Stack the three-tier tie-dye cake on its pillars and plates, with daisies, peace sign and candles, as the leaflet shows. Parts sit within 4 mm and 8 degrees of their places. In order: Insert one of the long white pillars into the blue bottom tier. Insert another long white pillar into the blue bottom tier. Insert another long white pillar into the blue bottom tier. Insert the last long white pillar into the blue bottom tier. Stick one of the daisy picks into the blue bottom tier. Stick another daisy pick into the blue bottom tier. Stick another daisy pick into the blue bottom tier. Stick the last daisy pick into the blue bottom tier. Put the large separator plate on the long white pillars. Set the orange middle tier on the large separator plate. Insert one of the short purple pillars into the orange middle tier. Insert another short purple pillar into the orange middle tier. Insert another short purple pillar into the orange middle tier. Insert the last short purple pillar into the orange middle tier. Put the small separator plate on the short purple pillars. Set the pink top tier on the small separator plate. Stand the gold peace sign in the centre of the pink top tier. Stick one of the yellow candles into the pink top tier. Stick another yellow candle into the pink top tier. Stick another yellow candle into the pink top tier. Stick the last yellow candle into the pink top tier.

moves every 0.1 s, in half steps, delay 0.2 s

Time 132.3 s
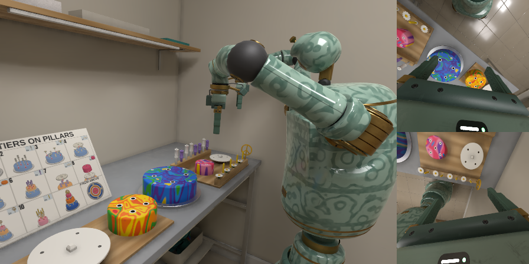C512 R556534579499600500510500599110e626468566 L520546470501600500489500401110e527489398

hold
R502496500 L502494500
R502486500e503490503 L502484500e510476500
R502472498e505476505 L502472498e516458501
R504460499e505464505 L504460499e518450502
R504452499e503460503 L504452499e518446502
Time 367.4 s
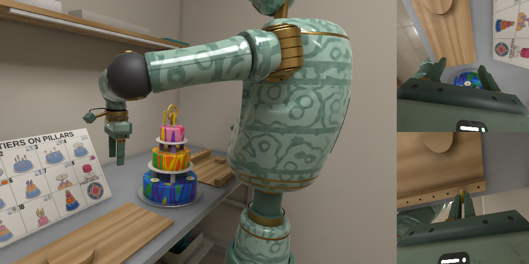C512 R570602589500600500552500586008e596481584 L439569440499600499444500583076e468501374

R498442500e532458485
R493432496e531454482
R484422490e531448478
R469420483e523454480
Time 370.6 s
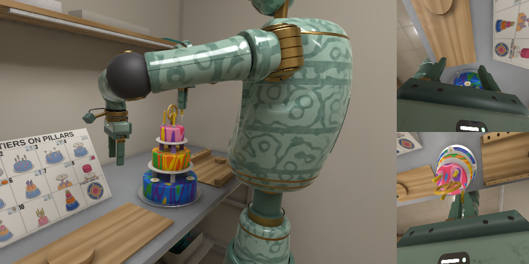C512 R485530501501600500551500586008e518494563 L439569440499600499444500583076e468500374

hold
hold
R502504500
R502508500
R502510500
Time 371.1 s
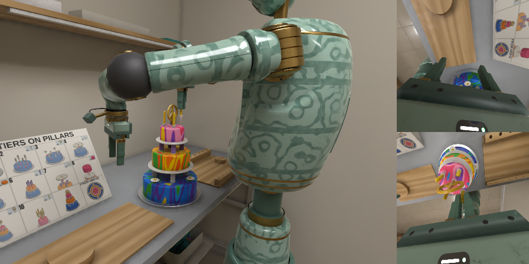C512 R484530500500600500551500586008e517494562 L439569440499600499444500583076e468500374

R502510500
R500508500
R500506500
R500506500
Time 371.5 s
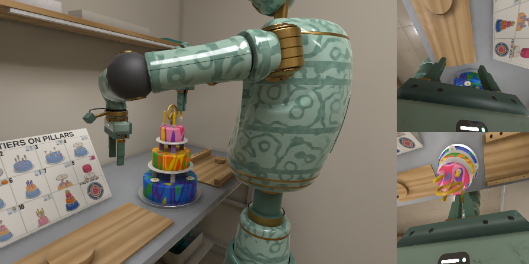C512 R484533500500600500551500586008e517496562 L439569440499600499444500583076e468500374

R500506500
R500506500
R502508500
R502510500
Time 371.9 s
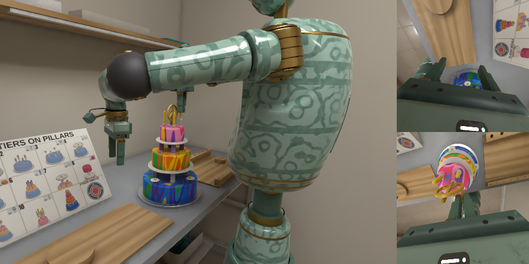C512 R484534500500600500551500586008e517497562 L439569440499600499444500583076e468500374

R502510500
R502510500
R502510498
R502510498
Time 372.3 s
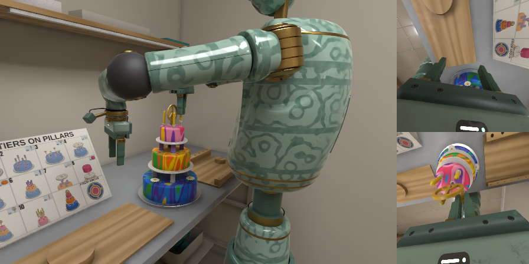C512 R484536500500600500551500586008e518499562 L439569440499600499444500583076e468500374

R500510500
hold
hold
hold
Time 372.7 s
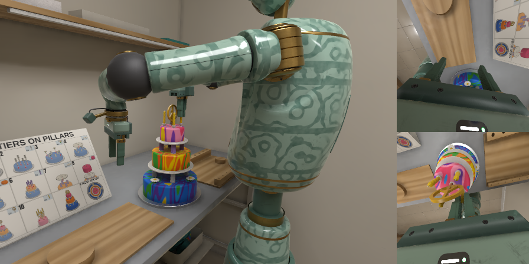C512 R484539500500600500551500586008e518500562 L439569440499600499444500583076e468500374

R502500498500500500518
hold
hold
R500498500
R500492500
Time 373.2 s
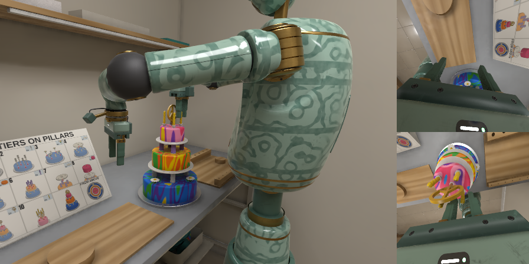C512 R484539500500600500551500586026e518501562 L439569440499600499444500583076e468500374

R502484500
R502474500e496482501
R500466500e494474501
R506454501502500500500e495460505
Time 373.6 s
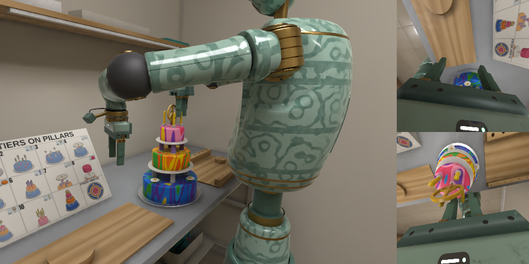C512 R485537500500600500551500586026e518499562 L439569440499600499444500583076e468500374

R515438505e500438510
R527428516e515424524
R536426532e535410534
R538430551
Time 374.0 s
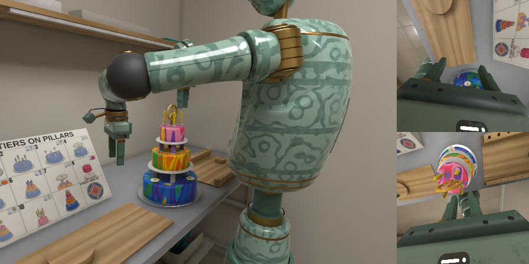C512 R486527501500600500551500586026e517490563 L439569440499600499444500583076e468501374

R535436565
R532450577
R530468586
R532490589e580512544
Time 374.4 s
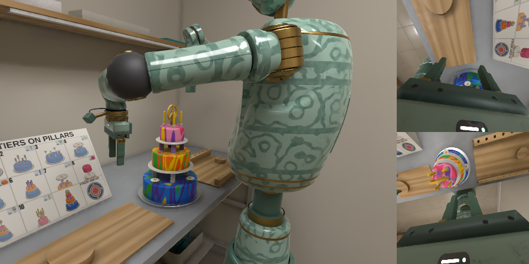C512 R494512511499600500551501586026e528475572 L439569440499600499444500583076e468501374

R531512591
R531532585
R527546572
R521546552
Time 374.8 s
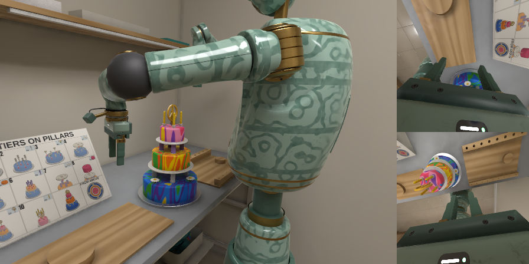C512 R500509529499600499551501586026e546476582 L439569440499600499444500583076e468500374

R514538530
R507524514
hold
hold
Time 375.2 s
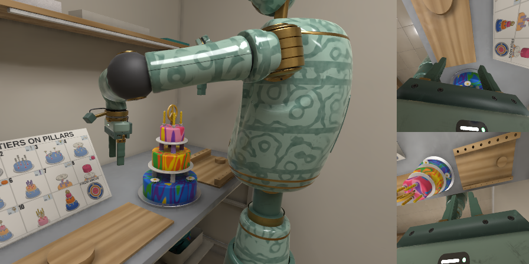C512 R505519541500600499551501586026e559482586 L439569440499600499444500583076e468501374

hold
hold
hold
hold
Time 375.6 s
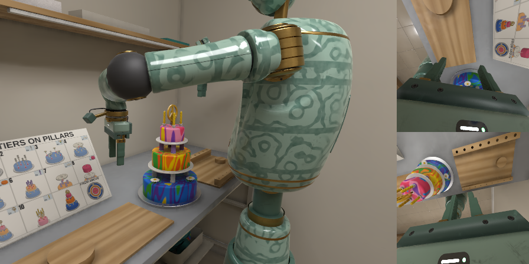C512 R505520542500600500551500586026e559483586 L439569440499600499444500583076e468500374

hold
R502500500
hold
hold
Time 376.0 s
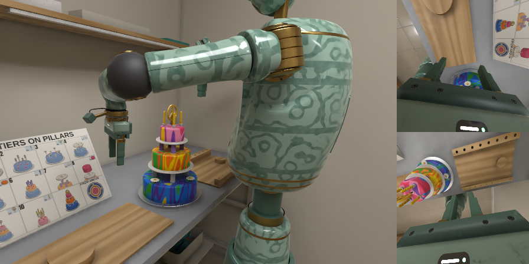C512 R505520542500600500551500586026e559483586 L439569440499600499444500583076e468500374

hold
hold
hold
hold
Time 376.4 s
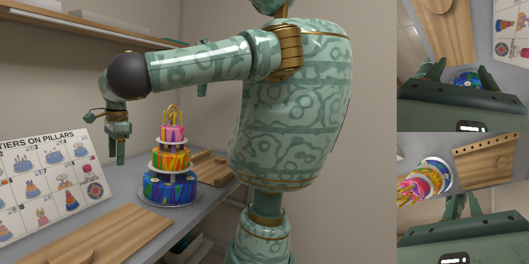C512 R505520542500600500551500586026e559483586 L439569440499600499444500583076e468500374

done
